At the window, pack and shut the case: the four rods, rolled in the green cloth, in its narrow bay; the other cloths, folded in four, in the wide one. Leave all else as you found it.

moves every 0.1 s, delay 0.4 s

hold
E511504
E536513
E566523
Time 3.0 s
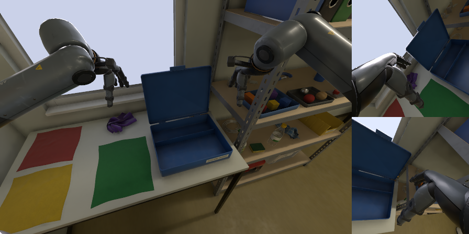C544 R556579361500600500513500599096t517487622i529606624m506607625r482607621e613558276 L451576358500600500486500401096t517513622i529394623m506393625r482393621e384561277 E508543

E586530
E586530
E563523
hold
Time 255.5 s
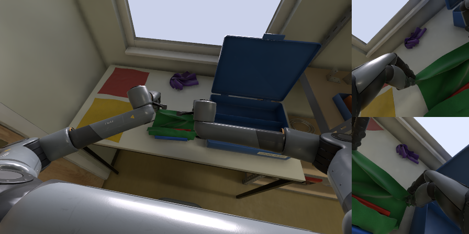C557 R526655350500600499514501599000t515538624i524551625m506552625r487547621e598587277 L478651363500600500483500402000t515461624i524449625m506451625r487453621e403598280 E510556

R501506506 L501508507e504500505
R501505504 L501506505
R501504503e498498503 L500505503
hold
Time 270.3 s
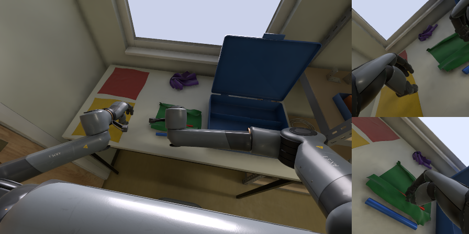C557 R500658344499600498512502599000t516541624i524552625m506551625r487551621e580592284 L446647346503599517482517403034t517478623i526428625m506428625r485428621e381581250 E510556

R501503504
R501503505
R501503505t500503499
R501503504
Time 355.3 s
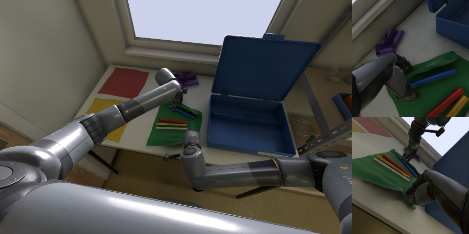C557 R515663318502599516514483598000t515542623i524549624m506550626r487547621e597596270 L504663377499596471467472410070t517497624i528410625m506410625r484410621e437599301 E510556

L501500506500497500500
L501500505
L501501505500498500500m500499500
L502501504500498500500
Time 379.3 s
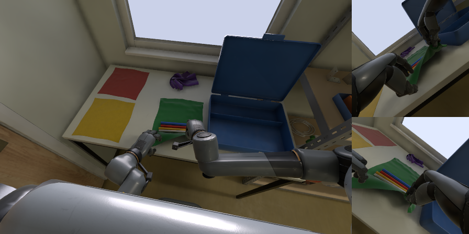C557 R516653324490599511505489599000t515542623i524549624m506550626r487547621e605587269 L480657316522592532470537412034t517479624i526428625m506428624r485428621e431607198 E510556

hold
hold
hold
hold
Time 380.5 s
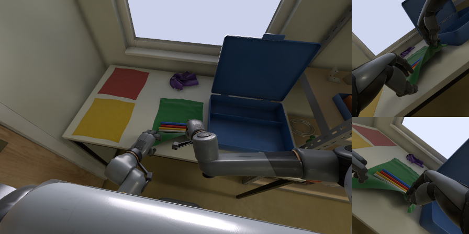C557 R516653324490599511505489599000t515542623i524549624m506550626r487547621e605587270 L480657316522592532470537412034t517479624i526428625m506428624r485428621e431607198 E510556

hold
hold
hold
hold
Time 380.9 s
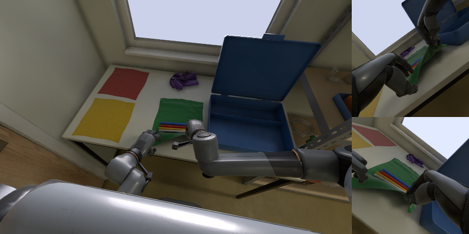C557 R516653324490599511505489599000t515542623i524549624m506550626r487547621e605587270 L480657316522592532470537412034t517479624i526428625m506428624r485428621e431607198 E510556

hold
hold
hold
hold
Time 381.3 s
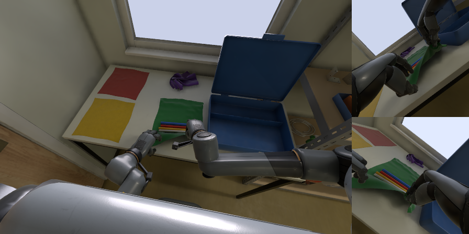C557 R516653324490599511505489599000t515542623i524549624m506550626r487547621e605587270 L480657316522592532470537412034t517479624i526428625m506428624r485428621e431607198 E510556

hold
hold
hold
hold
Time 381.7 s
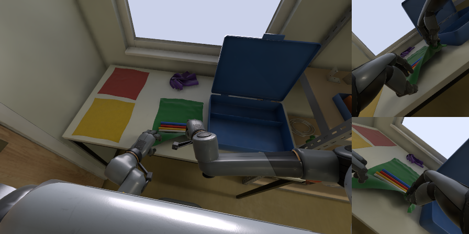C557 R516653324490599511505489599000t515542623i524549624m506550626r487547621e605587270 L480657316522592532470537412034t517479624i526428625m506428624r485428621e431607198 E510556

hold
hold
hold
hold
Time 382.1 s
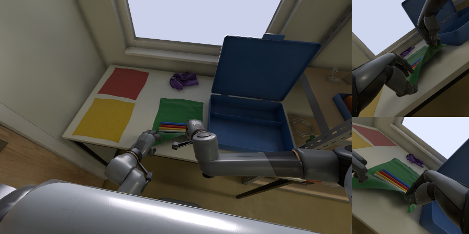C557 R516653324490599511505489599000t515542623i524549624m506550626r487547621e605587270 L480657316522592532470537412034t517479624i526428625m506428624r485428621e431607198 E510556

hold
hold
hold
hold
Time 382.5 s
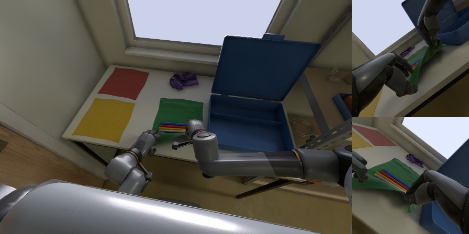C557 R516653324490599511505489599000t515542623i524549624m506550626r487547621e605587270 L480657316522592532470537412034t517479624i526428625m506428624r485428621e431607198 E510556

hold
hold
hold
hold
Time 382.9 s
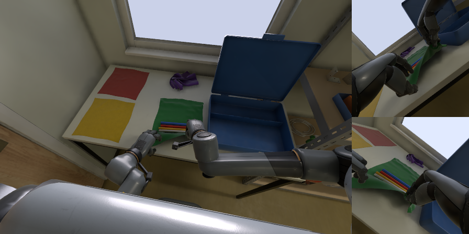C557 R516653324490599511505489599000t515542623i524549624m506550626r487547621e605587270 L480657316522592532470537412034t517479624i526428625m506428624r485428621e431607198 E510556

hold
hold
hold
hold
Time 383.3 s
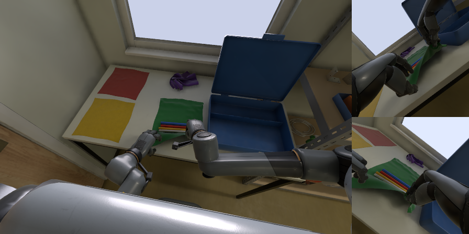C557 R516653324490599511505489599000t515542623i524549624m506550626r487547621e605587270 L480657316522592532470537412034t517479624i526428625m506428624r485428621e431607198 E510556

hold
hold
hold
hold
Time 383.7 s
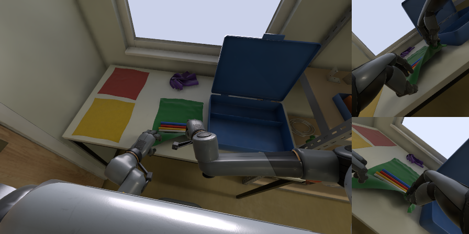C557 R516653324490599511505489599000t515542623i524549624m506550626r487547621e605587270 L480657316522592532470537412034t517479624i526428625m506428624r485428621e431607198 E510556

hold
hold
hold
hold
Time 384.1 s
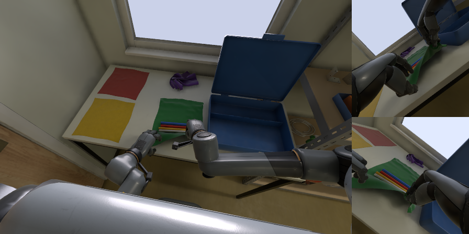C557 R516653324490599511505489599000t515542623i524549624m506550626r487547621e605587270 L480657316522592532470537412034t517479624i526428625m506428624r485428621e431607198 E510556

hold
hold
hold
hold
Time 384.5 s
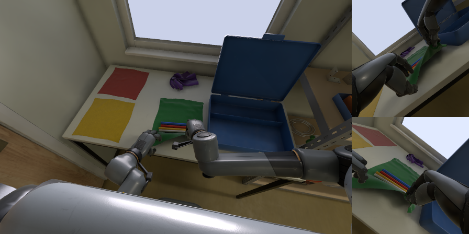C557 R516653324490599511505489599000t515542623i524549624m506550626r487547621e605587270 L480657316522592532470537412034t517479624i526428625m506428624r485428621e431607198 E510556

hold
hold
hold
hold
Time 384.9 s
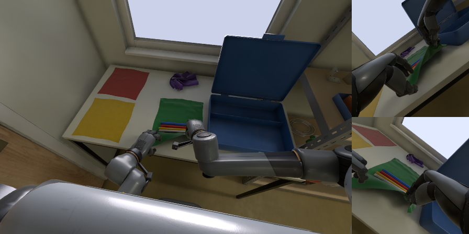C557 R516653324490599511505489599000t515542623i524549624m506550626r487547621e605587270 L480657316522592532470537412034t517479624i526428625m506428624r485428621e431607198 E510556

hold
hold
hold
hold
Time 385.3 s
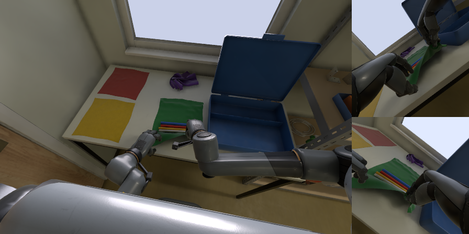C557 R516653324490599511505489599000t515542623i524549624m506550626r487547621e605587270 L480657316522592532470537412034t517479624i526428625m506428624r485428621e431607198 E510556

hold
hold
hold
hold
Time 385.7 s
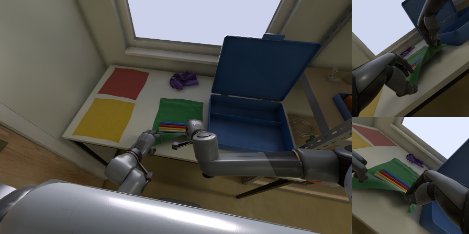C557 R516653324490599511505489599000t515542623i524549624m506550626r487547621e605587270 L480657316522592532470537412034t517479624i526428625m506428624r485428621e431607198 E510556

hold
hold
hold
hold
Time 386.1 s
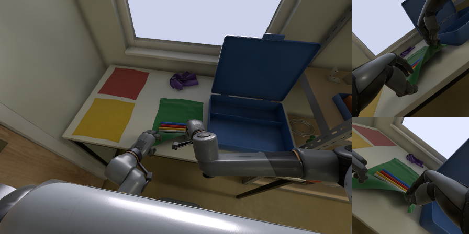C557 R516653324490599511505489599000t515542623i524549624m506550626r487547621e605587270 L480657316522592532470537412034t517479624i526428625m506428624r485428621e431607198 E510556

hold
hold
hold
hold
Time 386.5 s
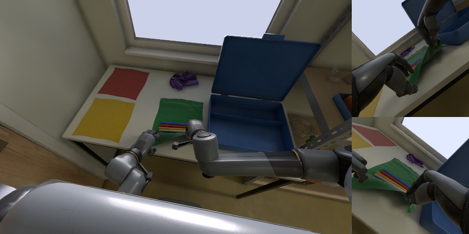C557 R516653324490599511505489599000t515542623i524549624m506550626r487547621e605587270 L480657316522592532470537412034t517479624i526428625m506428624r485428621e431607198 E510556

hold
hold
L501501501500501499500t500502500i500498500m500498500r500498500
L501503504499503498500
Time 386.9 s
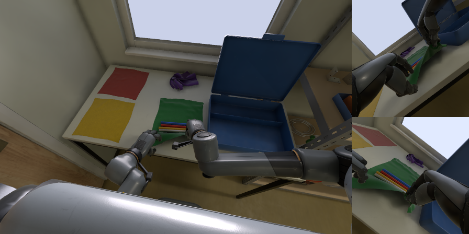C557 R516653324490599511505489599000t515542623i524549624m506550626r487547621e605587270 L480657316522592532470537412034t517479624i526428625m506428624r485428621e431607198 E510556

L502505506499506497500
L503507508498508495500
L505507510498508495500
L508507511498507496500
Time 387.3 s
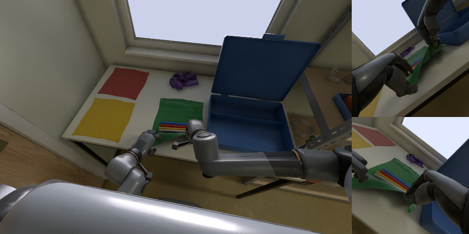C557 R516653324490599511505489599000t515542623i524549624m506550626r487547621e605587270 L480657316523592532470537412035t517479624i526428625m506427624r485427621e430607199 E510556

L511506509499505497500
L513504507
L514502505
L514501504
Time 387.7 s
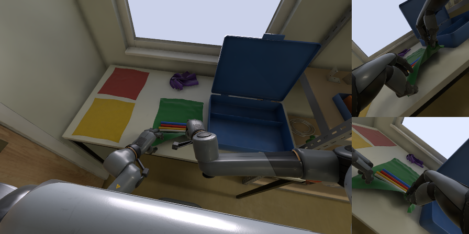C557 R516653324490599511504489599000t515542623i524549624m506550626r487547621e605587270 L482660319531591527463537415038t517480624i526426625m506426624r485426621e419609209 E510556

L512501507
L509500511
L505500513
L503498512
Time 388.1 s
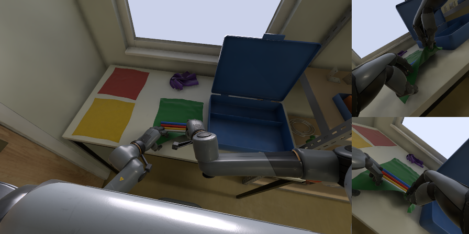C557 R516653324490599511505489599000t515542623i524549624m506550626r487547621e605587269 L486662323535591524461538416038t517480624i526426625m506426624r485426621e418612215 E510556

L502498509
L501499506
hold
hold
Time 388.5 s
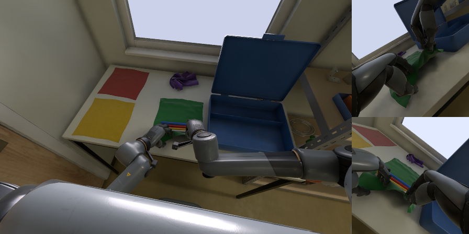C557 R516653324490599511505489599000t515542623i524549624m506550626r487547621e605587269 L491662327534591524461537416038t517480624i526426625m506426624r485426621e421615219 E510556

hold
hold
hold
hold
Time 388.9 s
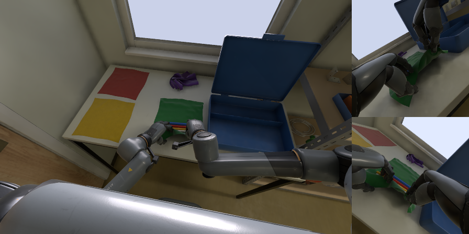C557 R516653324490599511505489599000t515542623i524549624m506550626r487547621e605587270 L492662330534591524461538416038t517480624i526426625m506426624r485426621e422616222 E510556

hold
L502500500500501499500
L505500499500502499500
L507500499500504498500
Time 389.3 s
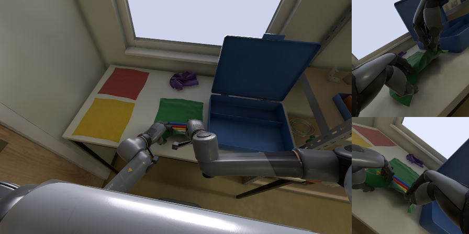C557 R516653324490599511505489599000t515542623i524549624m506550626r487547621e605587270 L492662330534591524461538416038t517480624i526426625m506426624r485426621e422616222 E510556

R500500500 L509501499501505497500
L511501499501506497500
L511500500500506497500
L508500505
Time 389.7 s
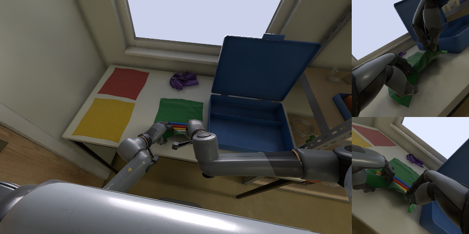C557 R516653324490599511505489599000t515542623i524549624m506550626r487547621e605587270 L493662330536590524460538417038t517480624i526426625m506426624r485426621e421616222 E510556

L505500511500501499500
L504500512
L502500511
L501500508
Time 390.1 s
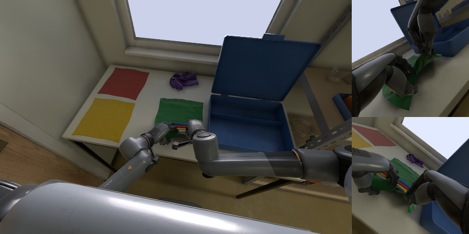C557 R516653324490599511505489599000t515542623i524549624m506550626r487547621e605587270 L497662329541589521455540421038t517480624i526426625m506426624r485426621e416616228 E510556

L500500505
hold
L500500501
hold
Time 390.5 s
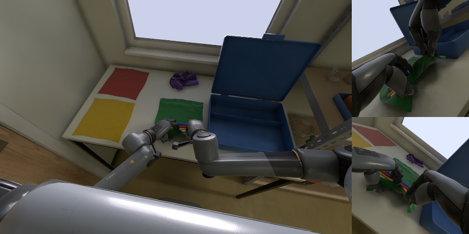C557 R516653324490599511505489599000t515542623i524549624m506550626r487547621e605587269 L499662333542588521454541421038t517480624i526426625m506426624r485426621e417617233 E510556

hold
hold
hold
hold
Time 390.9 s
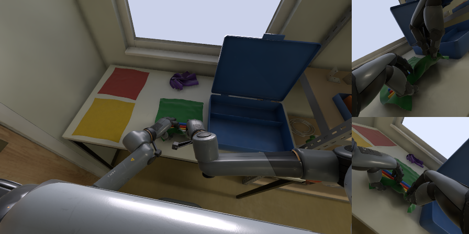C557 R516653324490599511505489599000t515542623i524549624m506550626r487547621e605587270 L499662335542588521454541421038t517480624i526426624m506426624r485426621e417617234 E510556

hold
hold
hold
hold
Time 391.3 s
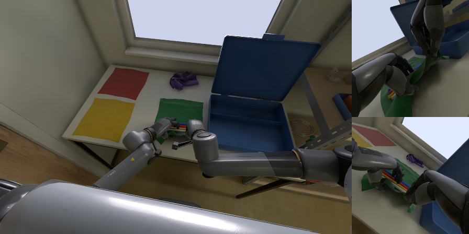C557 R516653324490599511504489599000t515542623i524549624m506550626r487547621e605587270 L499662335542588521454541421038t517480624i526426625m506426624r485426621e417617234 E510556

hold
hold
hold
hold
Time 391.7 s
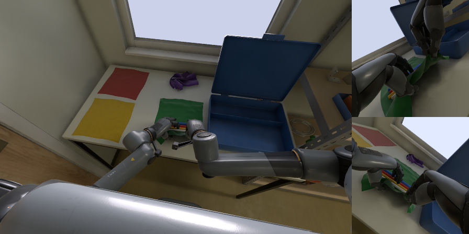C557 R516653324490599511505489599000t515542623i524549624m506550626r487547621e605587270 L499662335542588521454541421038t517480624i526426625m506426624r485426621e417617234 E510556

hold
hold
hold
hold
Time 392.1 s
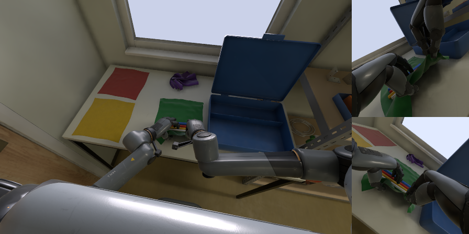C557 R516653324490599511505489599000t515542623i524549624m506550626r487547621e605587270 L499662335542588521454541421038t517480624i526426625m506426624r485426621e417617234 E510556

hold
hold
hold
hold
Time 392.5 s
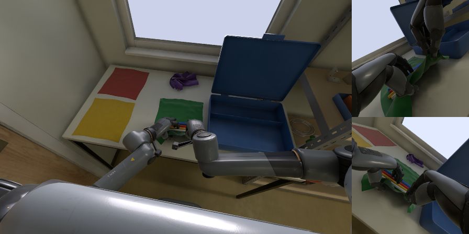C557 R516653324490599511505489599000t515542623i524549624m506550626r487547621e605587270 L499662335542588521454541421038t517480624i526426625m506426624r485426621e417617234 E510556

hold
hold
hold
hold
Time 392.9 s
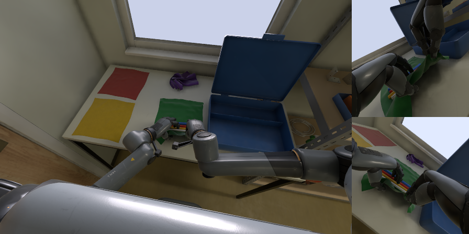C557 R516653324490599511505489599000t515542623i524549624m506550626r487547621e605587270 L499662335542588521454541421038t517480624i526426625m506426624r485426621e417617234 E510556

hold
hold
hold
hold
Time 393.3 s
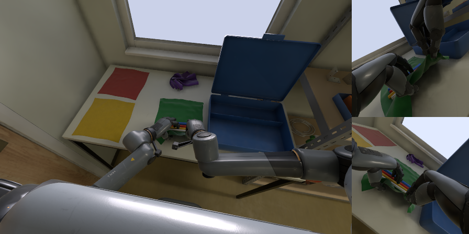C557 R516653324490599511505489599000t515542623i524549624m506550626r487547621e605587270 L499662335542588521454541421038t517480624i526426625m506426624r485426621e417617234 E510556

hold
hold
hold
hold
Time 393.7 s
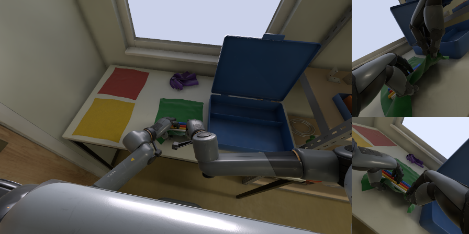C557 R516653324490599511505489599000t515542623i524549624m506550626r487547621e605587270 L499662335542588521454541421038t517480624i526426625m506426624r485426621e417617234 E510556

hold
hold
hold
hold
